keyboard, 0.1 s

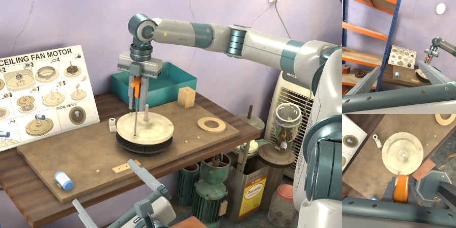R -39 705 1308, 0 100 -1, 95 0 -31, 23. L -74 613 773, -54 8 84, 74 -43 51, 128. Base. Camera 920, 5 48 87, 100 -10 0

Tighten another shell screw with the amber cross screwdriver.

R> r4 e2 x13
